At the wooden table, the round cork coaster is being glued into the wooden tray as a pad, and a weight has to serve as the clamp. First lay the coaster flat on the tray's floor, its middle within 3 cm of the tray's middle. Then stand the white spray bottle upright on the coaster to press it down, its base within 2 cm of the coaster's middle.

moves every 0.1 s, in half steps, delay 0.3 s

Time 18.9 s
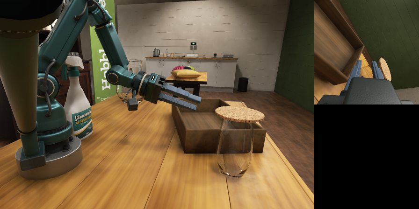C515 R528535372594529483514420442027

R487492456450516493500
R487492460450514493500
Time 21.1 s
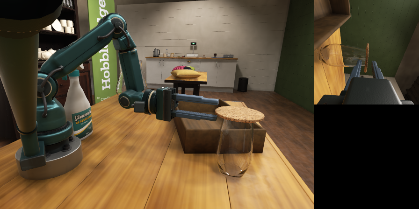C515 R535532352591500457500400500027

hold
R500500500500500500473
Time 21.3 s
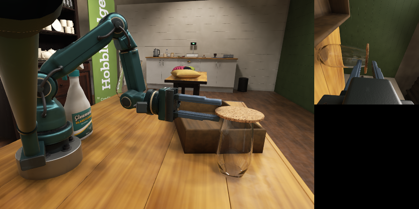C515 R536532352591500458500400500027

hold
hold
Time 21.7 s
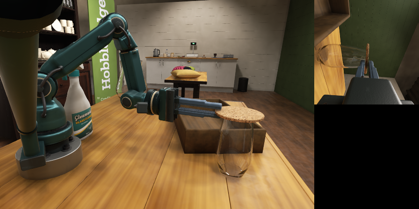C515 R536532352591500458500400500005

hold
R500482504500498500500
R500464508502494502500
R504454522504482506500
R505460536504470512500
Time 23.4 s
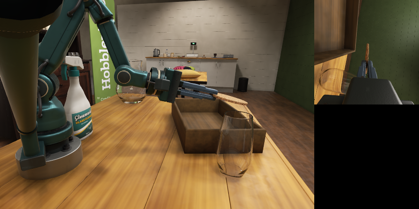C515 R539528374595525518524403505005

R509516564490448518500
R509516566490450518500
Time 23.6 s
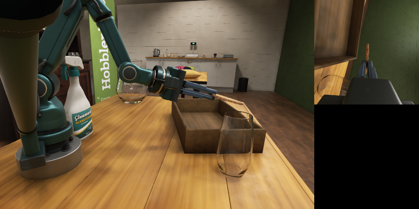C515 R539529379590530530529405510005

R509518566488450516500
R509520566486450516500
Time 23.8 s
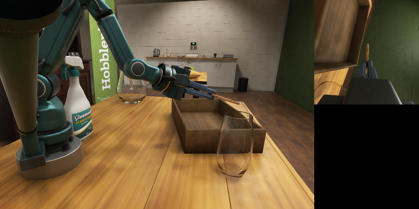C515 R540530384584535542531406516005

R509522566486450514500
R509524568484450514500
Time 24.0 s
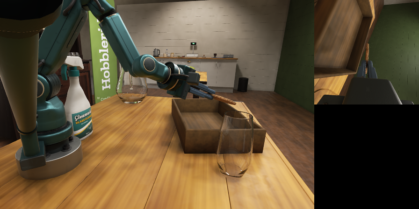C515 R541531388578539549533408521005

R509530570484450512500
R509536568484450512500
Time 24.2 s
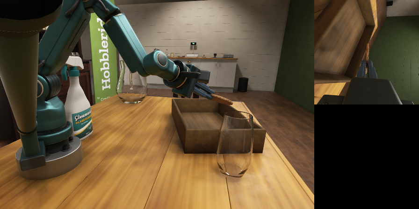C515 R542532393569544558534410528005

R509550566484452510500
R509560562484456510500
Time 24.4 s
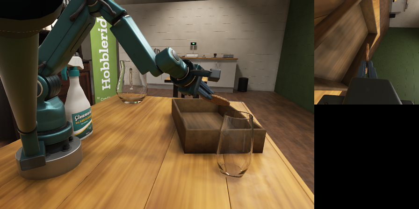C515 R543534400556550566532414538005

R507568548486466506500
R506564534490478504500
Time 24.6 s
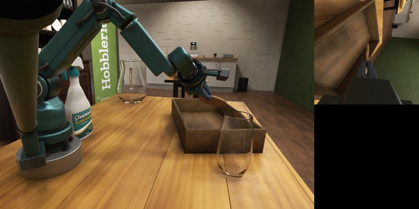C515 R543536404548554569530416544005

R504546518496488502500
hold
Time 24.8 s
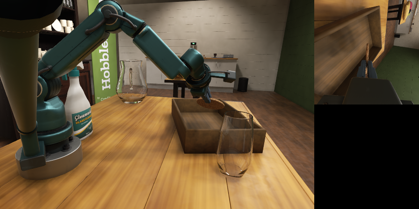C515 R544540409538558572527419551005

hold
hold
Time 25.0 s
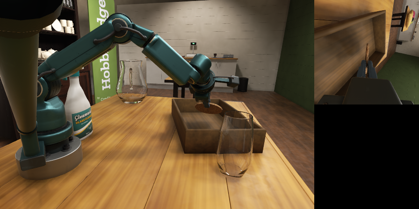C515 R545547412530561573523421557005

hold
R500512500
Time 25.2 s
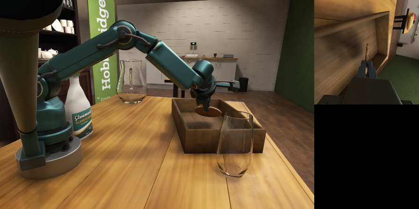C515 R545549413529561573523421557005

R500524500
R500534500
R500532500
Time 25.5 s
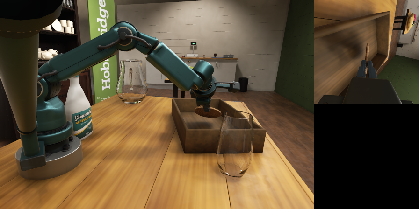C515 R545549413529561573523421557005

R500522500
R500512500500500500540
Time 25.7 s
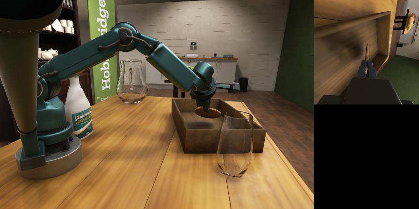C515 R545550413529561573523421557005

R500504500500500500540
R500502500500500500538
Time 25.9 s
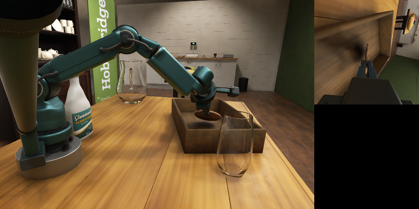C515 R545553413529561573523421557005

hold
R500502498498500500500
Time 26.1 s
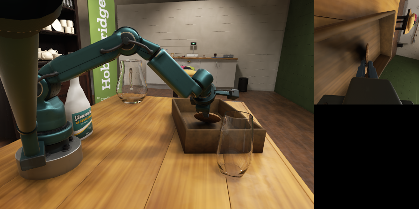C515 R545554413529561573523421557022

R498516496490500504500
R498530492482500506500
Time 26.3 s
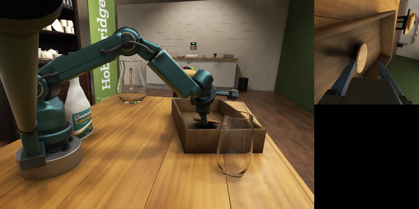C515 R545554413529561573523421557060

R496538492478500508500
R498536494480500508500
